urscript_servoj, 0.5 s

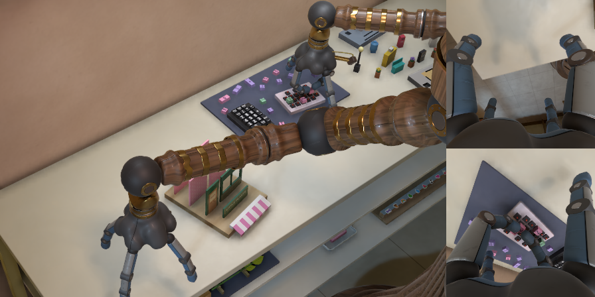R joints 96 43 -105 98 41 -86 -42, 500 -491 48, 0 0 -100, 61 79 0, 9, tips 0 -14 163, 129 0 171, 0 14 162, -125 0 173. L joints -42 45 87 98 -45 -98 39, 630 358 157, 0 0 -100, 0 -100 0, 195, tips 0 110 179, 110 0 179, 0 -110 179, -110 0 179. Torso joints 531. Base. Camera 151 1156 1469, 25 -65 -72, -92 -39 3
servoj([1.6754, 0.7423, -1.8319, 1.7133, 0.7120, -1.5028, -0.7303]) # right
rq_move(243) # right
set_thumb([0.000, -0.014, 0.163]) # right
set_index([0.129, 0.000, 0.171]) # right
set_middle([0.000, 0.014, 0.162]) # right
set_ring([-0.125, 0.000, 0.173]) # right
servoj([-0.7384, 0.7863, 1.5146, 1.7052, -0.7930, -1.7039, 0.6821]) # left
rq_move(0) # left
set_thumb([0.000, 0.110, 0.179]) # left
set_index([0.110, 0.000, 0.179]) # left
set_middle([0.000, -0.110, 0.179]) # left
set_ring([-0.110, 0.000, 0.179]) # left
set_torso([0.531])
set_base([0.000, 0.000, 0.0000])

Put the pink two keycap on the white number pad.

servoj([1.6746, 0.7374, -1.8368, 1.6980, 0.7054, -1.4890, -0.7345]) # right
rq_move(240) # right
set_thumb([0.000, -0.016, 0.162]) # right
set_index([0.128, 0.000, 0.171]) # right
set_middle([0.000, 0.016, 0.162]) # right
set_ring([-0.124, 0.000, 0.173]) # right
set_base([0.000, 0.000, 0.0003])
